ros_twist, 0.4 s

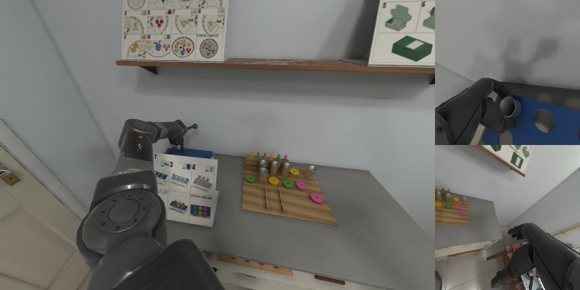R 351 -233 587, 0 0 -100, 100 0 0, 96, tips 15 -12 123, 21 106 124, 4 106 125, -13 107 122, -28 104 102. L 345 817 99, 0 0 -100, -9 -100 0, 46, tips 15 -15 125, 24 -76 125, 7 -77 126, -10 -42 59, -22 -41 54. Base. Head 50 35. Camera 47 70 666, 52 63 -58, 77 -64 0

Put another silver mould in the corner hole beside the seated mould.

right_twist: {linear: {x: 0.000, y: 0.000, z: 0.000}, angular: {x: 0.00, y: 0.00, z: 0.00}}
right_gripper: {position: 0.096}
right_thumb: {thumb_x: 0.000, thumb_y: 0.000, thumb_z: 0.000}
right_index: {index_x: 0.000, index_y: 0.000, index_z: 0.000}
right_middle: {middle_x: 0.000, middle_y: 0.000, middle_z: 0.000}
right_ring: {ring_x: 0.000, ring_y: 0.000, ring_z: 0.000}
right_little: {little_x: 0.000, little_y: 0.000, little_z: 0.000}
left_twist: {linear: {x: 0.000, y: 0.000, z: 0.006}, angular: {x: 0.00, y: 0.00, z: 0.00}}
left_gripper: {position: 0.051}
left_thumb: {thumb_x: 0.000, thumb_y: 0.000, thumb_z: 0.000}
left_index: {index_x: 0.000, index_y: 0.000, index_z: 0.000}
left_middle: {middle_x: 0.000, middle_y: 0.000, middle_z: 0.000}
left_ring: {ring_x: -0.002, ring_y: 0.000, ring_z: 0.007}
left_little: {little_x: 0.001, little_y: 0.002, little_z: 0.010}
cmd_vel: {linear: {x: 0.000, y: 0.000}, angular: {z: 0.000}}
head: {pan: 0.00, tilt: 0.00}
